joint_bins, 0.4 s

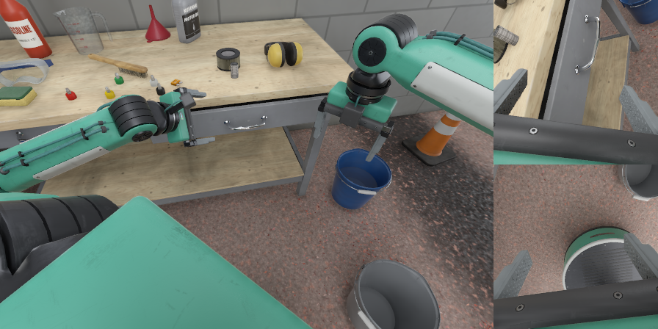R joints 93 3 -82 84 92 -98 81, 549 108 180, 0 0 -100, 0 -100 0, 110. L joints -45 62 43 140 42 -49 -20, 468 451 140, 86 -2 -51, -44 -55 -71, 110. Torso joints 373. Camera 116 49 544, 53 39 -75, 60 -80 0

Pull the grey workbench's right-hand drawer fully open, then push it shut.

128 128 128 128 128 128 128 255 167 162 59 135 56 89 196 114 128
